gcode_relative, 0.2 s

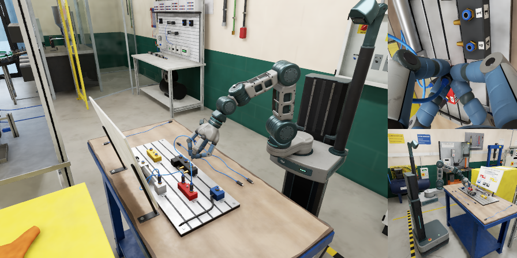R 605 -222 120, 54 -19 -82, -29 87 -39, 7, tips 0 -17 154, 10 0 151, 0 8 150, -15 0 154. Base. Camera 1248 472 706, -61 -66 -43, -73 68 -1

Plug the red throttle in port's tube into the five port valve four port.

G91 G1 X-0.7 Y0.3 Z-0.8 A-0.3 B0.5 C0.4 S0.0
M100 (thumb) 0.0 -1.8 1.9
M100 (index) 1.7 0.0 2.9
M100 (middle) 0.0 1.7 2.9
M100 (ring) -1.8 0.0 2.9
